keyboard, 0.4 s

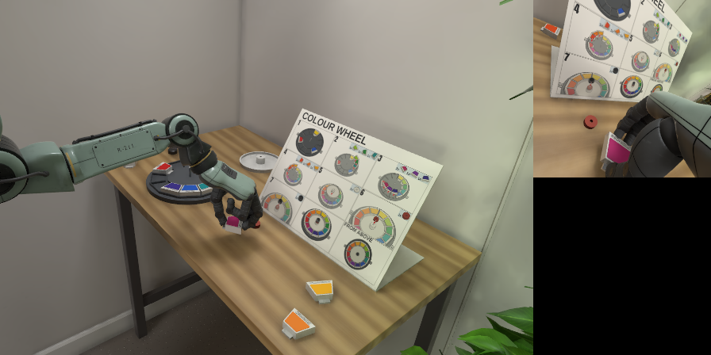R -46 558 814, 1 100 0, 100 -1 -7, 35, tips 20 26 149, 31 80 150, 8 80 150, -14 50 70. Base. Camera 615, 2 47 88, 100 -5 0

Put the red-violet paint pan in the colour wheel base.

> a8 r7 w5 q3 x15 ring 0 1 -2
